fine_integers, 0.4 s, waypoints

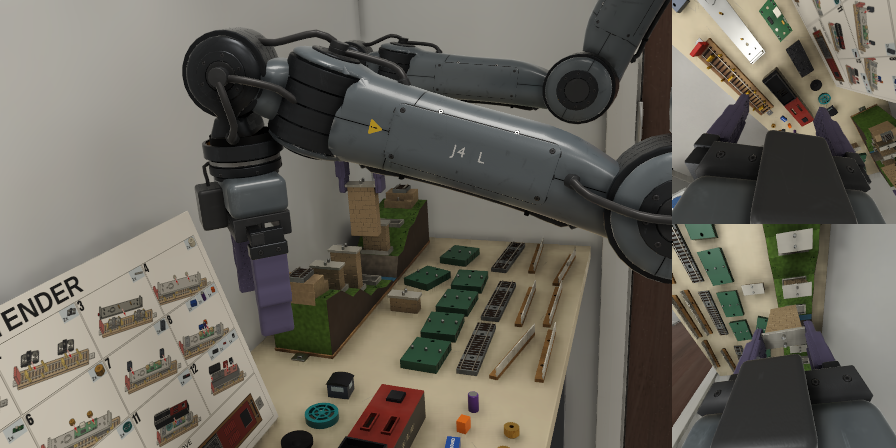R 542 -298 219, 0 0 -100, 100 -7 0, 55. L 489 261 265, 0 0 -100, 57 -82 0, 94. Base. Camera 237 782 516, 30 -90 -31, -95 -29 -9
54243,-29760,21915,-22898,-21452,-9,5508,48928,26144,26480,-29953,-9426,-47,9400,0,0,0

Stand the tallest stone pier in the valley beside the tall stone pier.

56142,-33426,16188,-23526,-20872,41,4400,48883,26140,26462,-29949,-9427,-36,9400,4,0,0
